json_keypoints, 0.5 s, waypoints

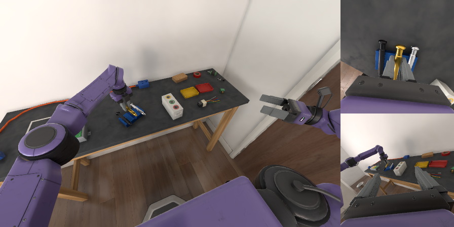R 312 -504 229, 77 64 -7, 61 -76 -21, 94. L 655 36 70, 3 1 -100, 48 -88 0, 19. Camera 123 -28 576, 60 -23 -76, -35 -94 0
{"right": {"points": [219.7, -580.9, 237.4, 276.5, -460.9, 241.1, 346.6, -547.4, 216.8]}, "left": {"points": [650.9, 34.8, 189.4, 664.2, 19.5, 69.6, 645.7, 53.4, 69.4]}}

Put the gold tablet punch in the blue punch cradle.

{"right": {"points": [219.0, -580.5, 237.8, 275.8, -460.5, 241.6, 345.9, -547.0, 217.3]}, "left": {"points": [648.8, 33.1, 165.8, 657.7, 26.0, 45.9, 648.1, 43.5, 45.8]}}
